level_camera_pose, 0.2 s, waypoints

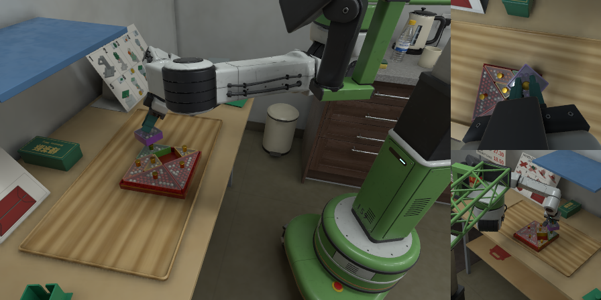R -245 529 765, -51 86 -9, -17 0 98, 17. Base. Camera 667, 2 63 78, 100 -4 0
R439632441449586491483500598017 B500500500

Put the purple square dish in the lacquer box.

R449633437449586499498500600000
